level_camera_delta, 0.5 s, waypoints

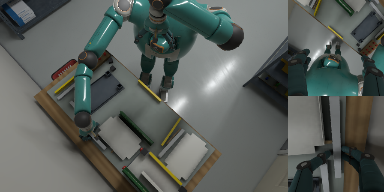R -271 1061 166, -8 99 -9, -68 -12 -73, 26, tips 0 -22 145, 12 22 146, -12 22 146. L 53 673 471, 0 100 0, -99 0 16, 126, tips 0 75 145, 12 -74 147, -12 -74 147. Base. Camera 1092, 1 94 34, 100 -1 0

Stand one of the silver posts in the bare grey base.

R500502500500500500475t500516494i500487496m500487496 L500500500 B500500500
